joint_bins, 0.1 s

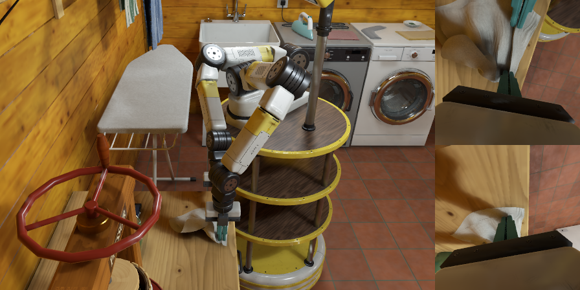R joints -65 88 51 91 -90 30 22, -93 479 18, -32 31 -90, -70 -71 0, 2. L joints -22 -61 -131 105 -61 40 59, -185 559 15, 5 -5 -100, -70 -71 0, 2. Camera -846 1279 986, 59 -61 -53, -72 -70 1

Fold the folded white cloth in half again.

128 128 128 128 128 128 128 40 128 128 128 128 128 128 128 35
